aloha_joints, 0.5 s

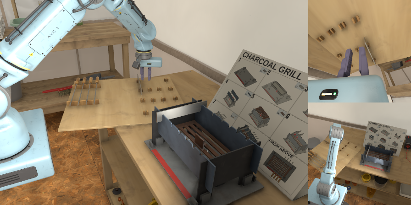R joints -1 45 26 89 -39 61 -42, 604 170 105, -1 1 -100, -87 49 1, 18. Torso joints 426. Base. Camera 209 -739 510, 39 79 -47, 90 -44 1
[-0.021, 0.782, 0.451, 1.551, -0.672, 1.058, -0.738, 0.25, 0.426, 0.000, 0.000, 0.000]

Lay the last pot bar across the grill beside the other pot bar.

[-0.142, 0.889, 0.474, 1.429, -0.744, 1.097, -0.831, 0.25, 0.424, 0.000, 0.000, 0.000]
